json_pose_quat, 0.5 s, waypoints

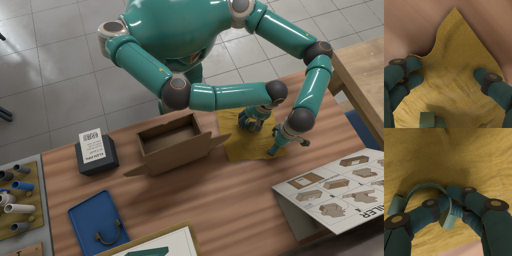R 470 145 800, 1 -17 -98, -50 -86 15, 0, tips 0 -6 144, 12 6 147, -12 6 146. L 575 214 797, -1 0 -100, 64 -77 -1, 61, tips 0 40 145, 12 -38 147, -12 -38 147. Base. Camera 715 -179 1646, -33 13 -93, 33 94 1
{"right": {"position": [0.470, 0.145, 0.800], "rotation": [0.083, 0.963, -0.255, 0.027], "gripper": 0.000, "thumb": [0.000, -0.006, 0.144], "index": [0.012, 0.006, 0.147], "middle": [-0.012, 0.006, 0.146]}, "left": {"position": [0.575, 0.214, 0.797], "rotation": [0.003, -0.941, -0.339, 0.003], "gripper": 0.061, "thumb": [0.000, 0.040, 0.145], "index": [0.012, -0.038, 0.147], "middle": [-0.012, -0.038, 0.147]}, "base": [0.000, 0.000, 0.000]}

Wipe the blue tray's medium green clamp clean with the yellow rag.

{"right": {"position": [0.402, 0.097, 0.796], "rotation": [0.082, 0.963, -0.255, 0.029], "thumb": [0.000, 0.014, 0.133], "index": [0.012, -0.011, 0.138], "middle": [-0.012, -0.010, 0.138]}, "left": {"position": [0.575, 0.215, 0.785], "rotation": [-0.004, -0.941, -0.339, 0.005], "gripper": 0.064, "thumb": [0.000, 0.041, 0.146], "index": [0.012, -0.039, 0.148], "middle": [-0.012, -0.039, 0.148]}, "base": [-0.001, 0.000, 0.000]}
